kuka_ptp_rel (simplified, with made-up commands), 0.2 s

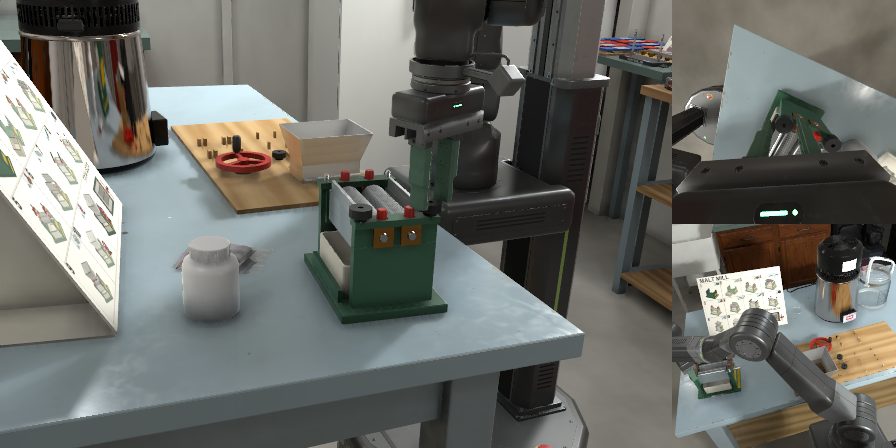R joints -62 46 54 0 80 -53, 414 520 975, 0 0 -100, 91 42 0, 34. Torso joints 398. Base. Camera 823 1241 1256, -35 -86 -36, -93 37 3

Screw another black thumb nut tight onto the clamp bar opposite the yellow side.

PTP_REL {A1 -0.02, A2 0.05, A3 0.03, A4 0.06, A5 -0.06, A6 -25.38}
